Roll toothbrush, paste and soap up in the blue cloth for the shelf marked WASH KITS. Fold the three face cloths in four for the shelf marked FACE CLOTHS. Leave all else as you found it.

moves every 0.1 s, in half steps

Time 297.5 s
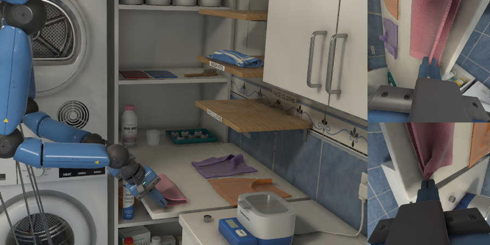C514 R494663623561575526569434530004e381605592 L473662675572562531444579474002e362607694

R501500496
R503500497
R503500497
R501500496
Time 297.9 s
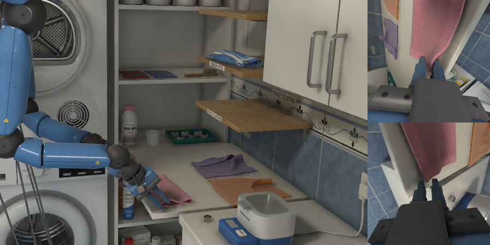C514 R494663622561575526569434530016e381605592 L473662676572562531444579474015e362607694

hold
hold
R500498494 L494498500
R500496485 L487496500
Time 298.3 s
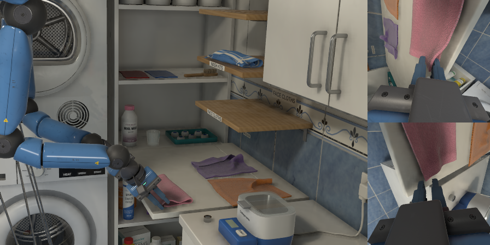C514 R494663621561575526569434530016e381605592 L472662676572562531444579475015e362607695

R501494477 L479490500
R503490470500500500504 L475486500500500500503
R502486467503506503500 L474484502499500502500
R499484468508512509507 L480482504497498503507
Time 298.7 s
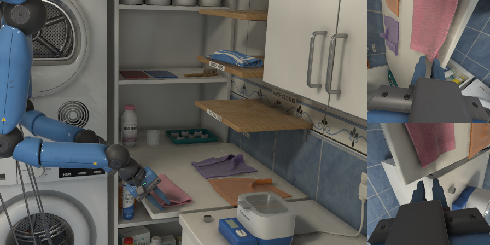C514 R494660614560575526571434526023e380605594 L467659676572563531443578474015e358607697

R498480468511516512500 L483484507491496510500
R498476468512520514503 L487484508485496514508
R496474472512522514500 L487482508484494518500
R496470474512520514503 L487482508484494518503
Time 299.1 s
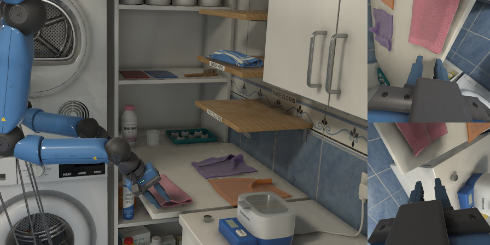C514 R493656608557578525579439511026e380605596 L464656678564572527437569465026e355607698

R495470477512518514500 L489482507484496516500
R495470482510518514500 L492482506485496514500
R495476488507514511500 L494486505488496511500
R497484491505508506500 L497490503494498506500
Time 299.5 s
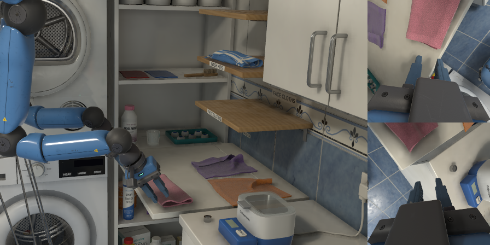C514 R492650604552582524585447496029e382606596 L462652679555581520431558456029e356607698

R499492496503504503500 L499494502497498503500
L499498502
hold
hold
R500498506499504502500 L498496506498498499500
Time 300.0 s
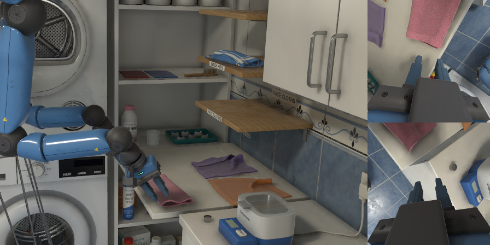C514 R492649604552582525585448494029e383606597 L462651679554582520431556455029e356607697

R500496515499508504503 L496492513496496501500
R498494527500514508500 L494488525494494500500
R495492534500518513505 L491484535492494500500
R495492542500522513500 L490482539487492500500
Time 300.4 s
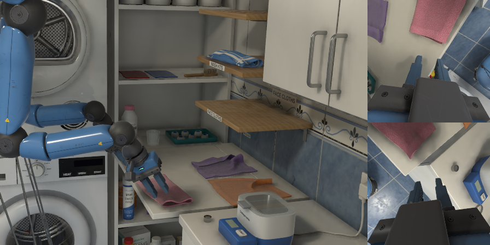C514 R492648608549585520587452487029e384606595 L461649683553583518432555451029e354607698

R496494547500524515506 L491480541487490500500
R495496549500524515500 L491480541487490500500
R494496551500524515500 L492482539487490500500
R492498552500524515500 L492484539487490500500
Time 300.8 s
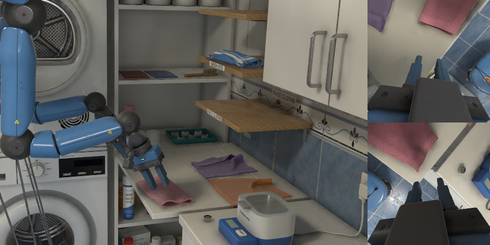C514 R491646618543589512588461471035e390607593 L459645692552585513436549441029e350606697

R493498555500524515503 L492484539487490500500
R493500556500524515500 L492484537489490501500
R491500556502524515500 L493486536489490501500
R490502558501524517500 L495488536487490500500
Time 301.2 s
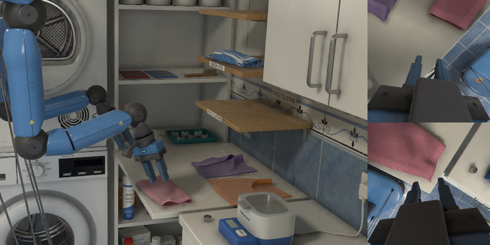C514 R489646632533594503584472453038e399607596 L457641702550586509441542431029e349606696

R490502558500524515500 L495490534487490500500
R490502560500524513500 L495492534487490500500
R491504562501524511503 L495492534487490500500
R490508564499524510500 L496492532489488501500
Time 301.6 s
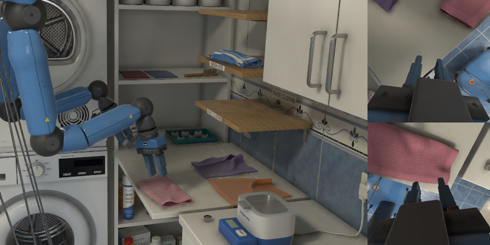C514 R487647645524597498576480438038e409606603 L456639709550587504447534423029e350606695

R488512565499526510500 L497492530489488501500
R487516567499526510500 L497494530489488503500
R488518570499524510503 L497494530489488503500
R488522572500524508503 L499496529489488501500
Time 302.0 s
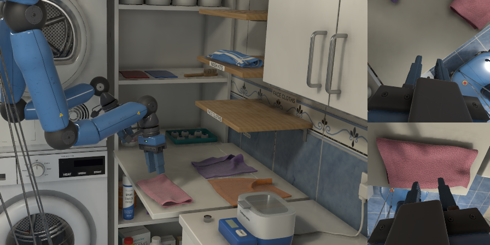C514 R485650658517598493565483426038e417603612 L456638715548588501453527416029e353607694

R485524573500526508500 L499496529489488501500
R485524569500524508500 L498496527489490503500
R486522563500520508500 L499496523489490501500
R491518549500516506500 L499498516494492500500
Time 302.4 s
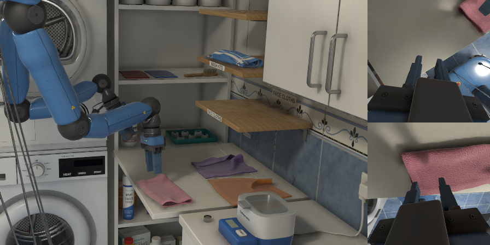C514 R482656675508599489550486415041e423599623 L456637722547588497461518410029e357607695

R494510532501510504500 L499500510496496501500
R495504515 L501500504497498501500
R499500504500502500500
hold
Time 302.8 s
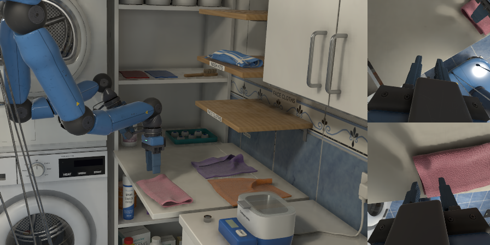C514 R482657680506599489546487412041e426597627 L456637724547588496463516409029e358607695

hold
R500506500
R499512502
R499520504
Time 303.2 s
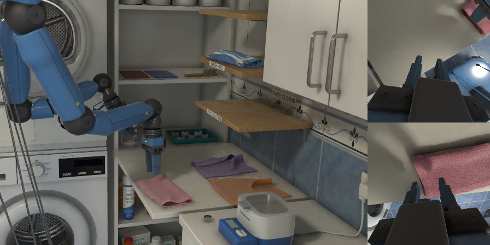C514 R482659680506599488546487412041e426597627 L456637723547588497463516409029e358607695

R499524504
R499520502
R499512502
R499506502
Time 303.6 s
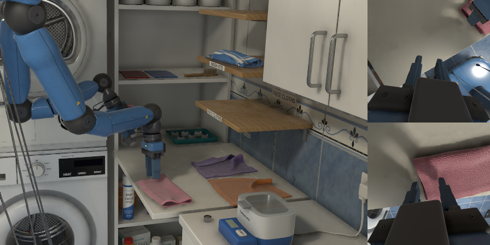C514 R481663681506599488546487412041e426596628 L456637723547588497463516409029e358607695

hold
R500500500
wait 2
R500502500
R500504500
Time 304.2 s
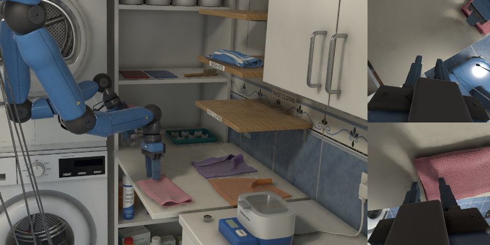C514 R481664681506599488546487412041e426596628 L456637723547588497463516409029e358607695

R500506500
R500508500
R500510500
R500512500
